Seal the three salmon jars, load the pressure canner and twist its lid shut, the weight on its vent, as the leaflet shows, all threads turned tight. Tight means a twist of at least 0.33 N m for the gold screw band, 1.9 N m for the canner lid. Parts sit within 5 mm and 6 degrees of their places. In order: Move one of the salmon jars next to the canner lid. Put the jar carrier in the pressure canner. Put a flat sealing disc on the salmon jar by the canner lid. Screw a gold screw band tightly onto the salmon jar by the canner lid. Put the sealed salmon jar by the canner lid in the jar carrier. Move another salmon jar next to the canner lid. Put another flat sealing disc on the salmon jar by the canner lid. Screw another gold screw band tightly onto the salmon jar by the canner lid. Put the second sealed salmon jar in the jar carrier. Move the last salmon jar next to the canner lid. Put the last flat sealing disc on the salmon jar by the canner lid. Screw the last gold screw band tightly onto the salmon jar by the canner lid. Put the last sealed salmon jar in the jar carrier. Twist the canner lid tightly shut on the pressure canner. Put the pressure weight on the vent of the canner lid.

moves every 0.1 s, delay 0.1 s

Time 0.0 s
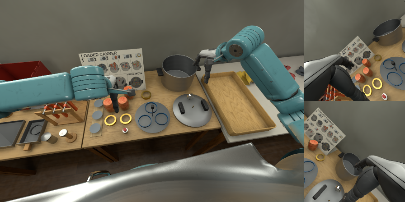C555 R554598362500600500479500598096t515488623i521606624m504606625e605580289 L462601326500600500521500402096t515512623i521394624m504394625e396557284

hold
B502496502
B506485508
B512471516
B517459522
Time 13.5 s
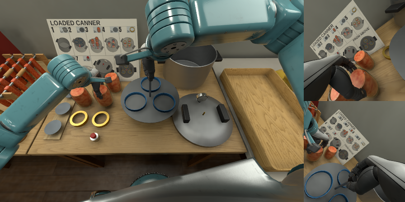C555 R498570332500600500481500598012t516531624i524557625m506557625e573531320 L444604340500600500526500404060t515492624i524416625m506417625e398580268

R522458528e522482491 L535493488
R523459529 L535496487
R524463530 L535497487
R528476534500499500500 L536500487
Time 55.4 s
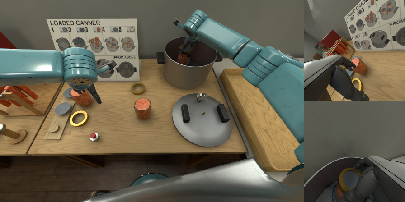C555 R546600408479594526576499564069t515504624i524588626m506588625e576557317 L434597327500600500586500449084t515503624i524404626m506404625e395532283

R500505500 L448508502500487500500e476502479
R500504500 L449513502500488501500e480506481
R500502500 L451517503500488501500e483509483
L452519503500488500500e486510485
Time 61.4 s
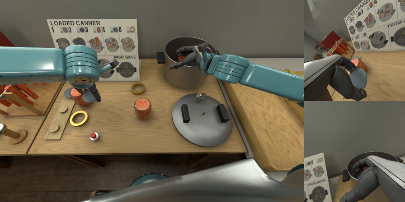C555 R523582360422552534540500592085t515496624i524596626m506597625e616562288 L441596326500600500584500446063t515492624i524414625m506415626e398532284

R483524465502496505500 L543500497500508500500e531497516
R483528467 L544500497500508499500e533502515
R484530468 L544500498500508499500e533502513
R484531468 L542500498500508500500e532502511
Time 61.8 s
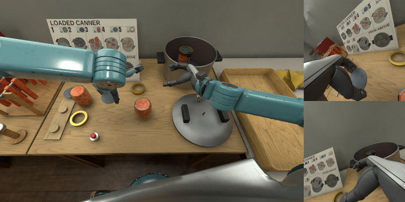C555 R516591344416544531534500594085t515496624i524596626m506597625e616570282 L460595325500600500577500436063t515492624i524414625m506415626e412529292

R485531468 L539500498500508500500e531501509
R484532468 L536500498500507499500
R484531469 L532500499500506499500
R486528472 L527500498500505500500
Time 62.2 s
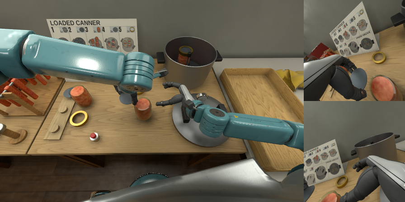C555 R509604331416544531534500594085t515496624i524596626m506597625e611582276 L477595324500600500569500428063t515492624i524414625m506415626e425530296

R488524475e490517486 L522500498500504500500
R491518481 L518500499501503500500
R494512488 L513500500501503499500e510506501
R497506494 L507500500
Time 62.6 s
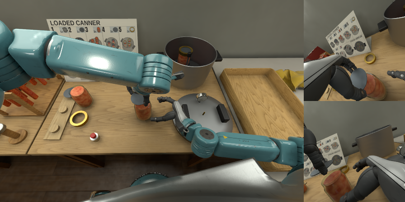C555 R504615320416544531534500594085t515496624i524596626m506597625e606590270 L487596324500600500565500424063t515492624i524414625m506415626e433531297

hold
hold
hold
hold
R492504503t500498500i500503500m500503500 L499506499e500511501
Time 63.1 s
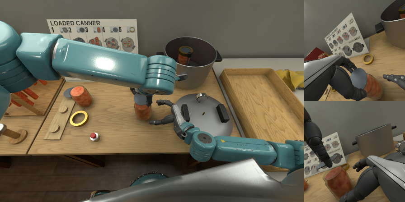C555 R503616319416544531534500594085t515496624i524596626m506597625e605592269 L489596324501600501564500423063t515492624i524414625m506415626e434533297

R483509506t500492499i500508499m500509500 L499512499e499520501
R479511508 L499515500e499522500
R480510507 L499514500e500518499
R482509506i499502500 L500512499e500515499
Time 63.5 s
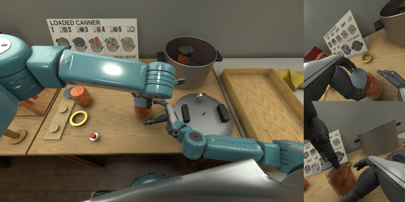C555 R496620321416544531534500594096t515489623i524604625m506605625e600596270 L489600323501600500564500423063t515492624i524414625m506415626e433539297

R484508505 L500510500e501513499
R487506504 L500508500e501508500
R491504503 L500506500e501505500
R496502502 L500504500
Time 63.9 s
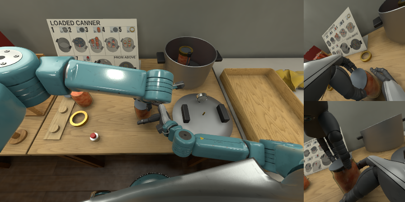C555 R490623323416544531534500594096t515488623i523603625m506605625e593599271 L489604323500600501564500423063t515492624i524414625m506415626e433544297

hold
hold
R500500500
hold
Rt500505501i500495500m500494500 Lt500498500m500501500
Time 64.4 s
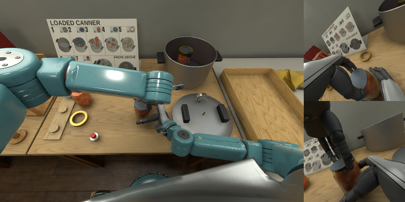C555 R489623324416544531534500594096t515488623i523603625m506605625e592600272 L489605323501600501564500423063t515492624i524414625m506415626e433545297

Rt500510501i500490500m500489500 L500500500499499501500t500499500i499500500m500501500
Rt500513501i501490500m500488500 L500499500t500501500i500499500m500499500
Rt500513500m500488500 Lt500502500i500498500m500498500e500505499
Rt500512500i501494499m500488500 L500495500t500503500i500497500m500497500
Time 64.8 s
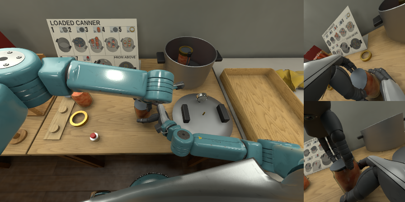C555 R489623324416544531534500594079t515499624i524592626m506594625e592600272 L488605323500600500564500423064t515493624i524413625m506414626e434545297

Rt500512500i500490500m500488500 L500489500t500503500i500497500m500497500
Rt500499500i500489500m500501500 L498486510501501500500t500508500i500492500m500492500e498479502
Rt500506500i499500500m500498500 L494487528t500511500i500491500m500488500e498472502
Rt501517500i499498500m500494499 L490492544500500500500t500510500i500491500e497481500
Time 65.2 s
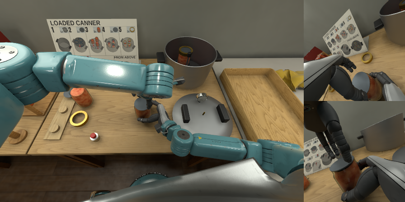C555 R489623324416544531534500594070t515503624i524586626m507589626e592600272 L488600327500600501564501423076t515498625i524407625m506408626e433542297

Rt501527498i499494500m500489498 L489499551
Rt502527498i499490500m500488498 L489509552e502516499
Ri499489500m500487498 L489519550e507532499
Rm499486498 L490527545e511537497
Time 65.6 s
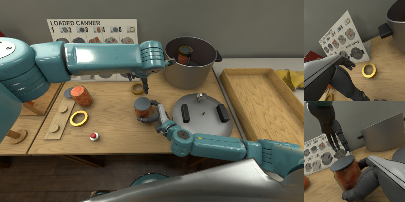C555 R489623324416544531534500594067t515506624i524588626m507589625e592600272 L483602348500600500564500423092t515506624i524400625m506400626e434540297

Rt501526497 L491533537e515536495
R500500500 L494533526e515530495
L496528515
L499519507
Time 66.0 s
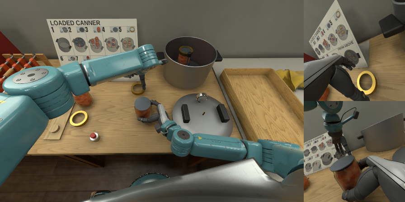C555 R489623323416544531534500594067t515506624i524588626m506589625e592600272 L480614361500600499564500423092t515506624i524400625m506400626e440554296

hold
L500502500
hold
hold
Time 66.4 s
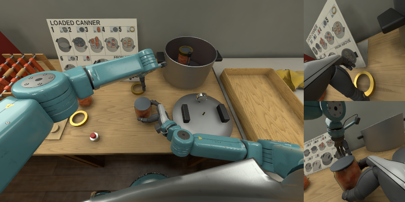C555 R489623323416544531534500594067t515506624i524588626m506589625e592600272 L480617363500600500564500423092t515506624i524400625m506400626e442556295

L500510500
L500519500
L500520499
L500516500
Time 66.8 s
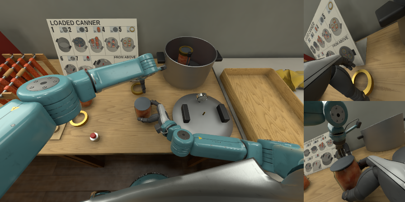C555 R489623323416544531534500594067t515506624i524588626m506589625e592600272 L480622362500600500564500423092t515506624i524400625m506400626e442559294

L500513500
L500509500
L500505500
hold
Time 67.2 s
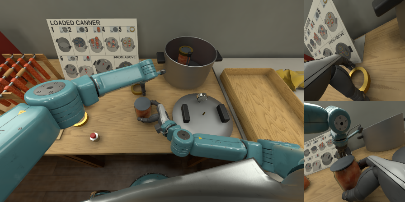C555 R489623323416544531534500594067t515506624i524588626m506589625e592600272 L480627362500600500564500423092t515506624i524400625m506400626e444561293

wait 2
Rt501532496i499486500m500484498 Lt500495500i500506500m500505500
Rt501533495i499485499m500483498 Lt500489500i500512500m500510500
Lt500489500i500512500m500511500
Lt500490500i500504500m500511500
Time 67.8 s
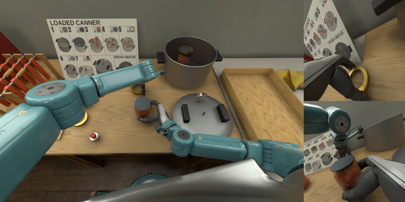C555 R489623324416544531534500594067t515507624i524587626m506589625e592600272 L480627362500600500564500423077t515499625i524409625m506407626e444562293

Lt500502500m500505500
Lt500495500i500503500m500502499
Lt500482500i499510500m500507499
Lt501468497i499515499m500512498
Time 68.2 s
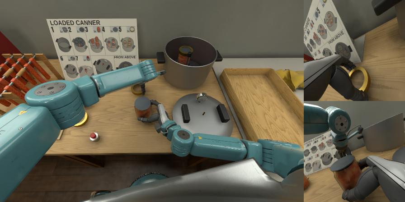C555 R489623324416544531534500594067t515507624i524588625m506589625e592600272 L480627362500600500564500423072t515498625i524411625m506411625e444562293

Lt502466496i499516499m500515498
Lt502466495i499518499m500516497
hold
hold
L501486497500499500500t503468496
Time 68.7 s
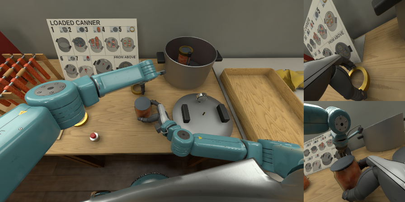C555 R489623324416544531534500594067t515507624i524588625m506589625e592600272 L480627362500600500564500423068t515495624i524412625m507411625e444562293

L502471493500498500500t503469496i498517499m499515498
L504459485500496500500t503471497i498516499m499514498e486480505
L505456476500494500500t502472497e487479505
L507456470500492500500t502473498i499515500m500513499e489481504
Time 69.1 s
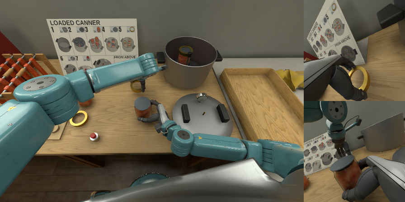C555 R489623324416544531534500594067t515507624i524588625m506589625e592600272 L481617359500600500566500425069t515495624i524412625m506412625e440557295

L508459466499491500500e493480504
L510469459499491500500t501474498e497480504
L511479453499492500500t501472497m500513498e500480503
L511490452499492500500t502468496i498517499m500514498e503484502
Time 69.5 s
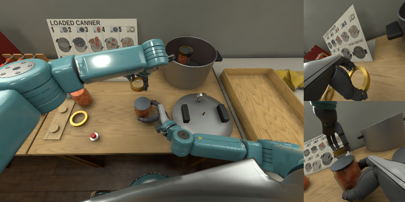C555 R489623324416544531534500594067t515507624i524588625m506589625e592600272 L484600345501600501574500433069t515496625i524412625m506412625e437549296

L510497456499493501500t502466496m500515498e505490501
L508501466499495501500i498518499e507496501
L506501477499496500500e506496501
L503501488e503498500
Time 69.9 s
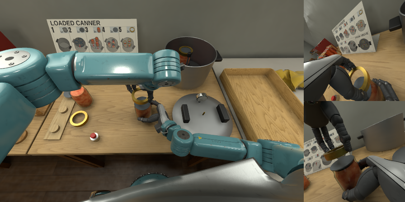C555 R489623324416544531534500594067t515507624i524588625m506589625e592600272 L488598327500600501580501440069t515495625i524412625m506412625e438544297

Le502498500
hold
hold
hold
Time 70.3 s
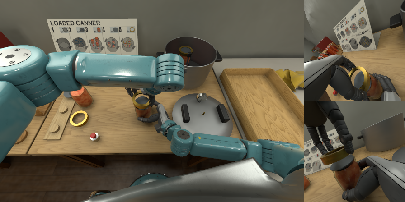C555 R489623324416544531534500594067t515507624i524588625m506589625e592600272 L489598324500600500582500442068t515495625i524412625m506412625e439543297

L500501500
L500503500
L500505501
L500505501
L500505500
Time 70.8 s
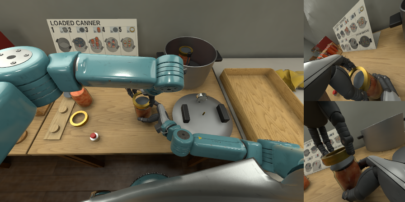C555 R489623324416544531534500594067t515507624i524588625m506589625e592600272 L489599324500600500582500442068t515495625i524412625m506412625e439544297

L499505500
L499506500
L500506500
L501504500
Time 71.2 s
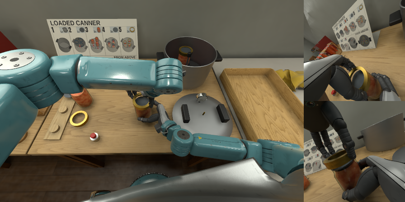C555 R489623324416544531534500594067t515507624i524588625m506589625e592600272 L489601324500600500582500442068t515495625i524412625m506412625e439545297

L502503500
L501503500
L501504500
L500506500
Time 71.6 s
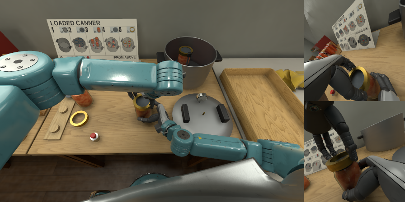C555 R489623324416544531534500594067t515507624i524588625m506589625e592600272 L489603324500600500582500442068t515495625i524412625m506412625e439546297

L500507500
R500500501 L500500501500500500500t501466496i499517499
L499500500
L499501500
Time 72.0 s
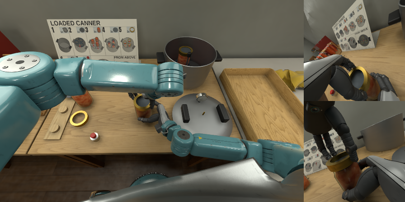C555 R490623324416544531534500594067t515507624i524588625m506589625e592600272 L489603324499600501582501442068t515496625i524412625m506412625e440546297

hold
hold
hold
L500500500499500500500
L500501500
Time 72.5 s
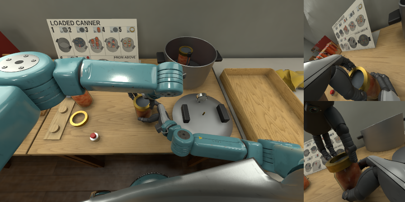C555 R490623324416544531534500594067t515507624i524588625m506589625e592600272 L489603324500600501582501442068t514495625i524412625m506412625e439546297

L500503500
L500504500
L500504500
hold
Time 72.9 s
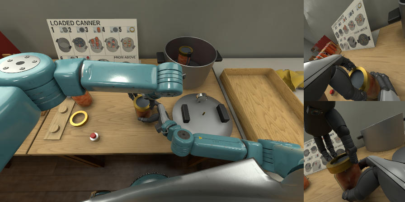C555 R489623324416544531534500594067t515507624i524588625m506589625e592600272 L489604324500600500582500442068t514495625i524412625m506412625e439547297

hold
L500501499500502500500
L500501500500512500500
L500501500500525500500
